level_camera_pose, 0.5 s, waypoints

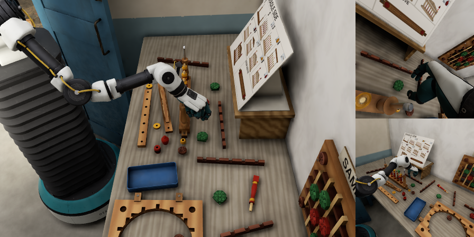R 20 879 833, 0 100 0, 97 0 -26, 36, tips 15 22 124, 24 72 126, 7 72 125, -10 40 66, -22 39 60. Base. Camera 1024, -5 73 68, 100 6 0
R505720458500600500597500474036t500500500i500500500m500500500r500500500l500500500 B500500500

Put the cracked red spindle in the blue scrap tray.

R505708481500600500599500487036m500501500r500501499
